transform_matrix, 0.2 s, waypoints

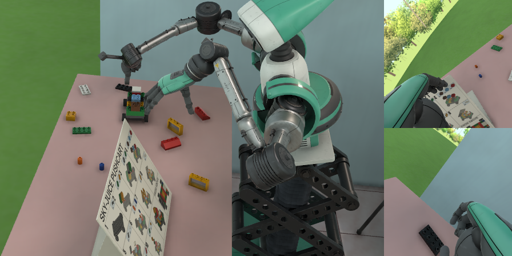R 617 -329 58, 2 -19 -98, 13 -97 19, 27, tips 16 18 107, 16 76 108, 6 43 74, -10 41 66, -22 39 59. L 416 269 322, 0 0 -100, -100 0 0, 96, tips 15 12 123, 21 -106 124, 4 -106 125, -12 -107 122, -28 -104 102. Base. Camera 349 1708 1251, 0 -82 -57, -100 -6 8
right matrix: 0.991 0.135 0.024 0.617 0.137 -0.973 -0.187 -0.329 -0.002 0.188 -0.982 0.058; gripper: 0.027; thumb: 0.016 0.018 0.107; index: 0.016 0.076 0.108; middle: 0.006 0.043 0.074; ring: -0.010 0.041 0.066; little: -0.022 0.039 0.059
left matrix: 0.000 -1.000 0.000 0.416 -1.000 0.000 0.000 0.269 0.000 0.000 -1.000 0.322; gripper: 0.096; thumb: 0.015 0.012 0.123; index: 0.021 -0.106 0.124; middle: 0.004 -0.106 0.125; ring: -0.012 -0.107 0.122; little: -0.028 -0.104 0.102
base: 0.000 0.000 0.000

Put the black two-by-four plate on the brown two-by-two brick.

right matrix: 0.990 -0.141 -0.030 0.621 -0.144 -0.968 -0.206 -0.335 0.000 0.208 -0.978 0.046; gripper: 0.028; thumb: 0.016 0.017 0.107; ring: -0.010 0.040 0.065; little: -0.021 0.039 0.059
base: 0.000 -0.001 0.000
